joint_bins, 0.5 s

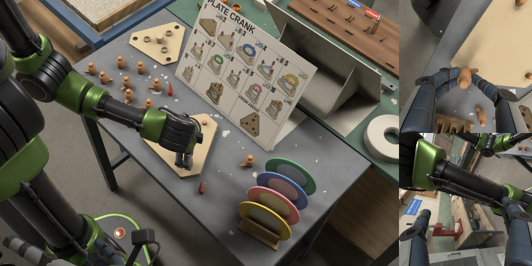R joints 57 9 128 20 115 -14, 121 -347 1419, -52 79 -32, 55 2 -84, 126, tips 0 -75 146, 12 74 147, -12 74 147. L joints -42 3 83 -39 -90 -83, 418 6 920, -1 -1 -100, 60 80 -1, 17, tips 0 17 145, 12 -17 146, -12 -18 147. Torso joints 835. Base. Camera 228 -602 2019, 19 51 -84, 94 -35 0

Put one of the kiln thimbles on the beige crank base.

128 128 128 128 128 128 255 128 128 128 128 128 128 128 128 128 130 131 114 130 132 139 5 128 128 128 128 128 128 128 129 127 128 128 128 128
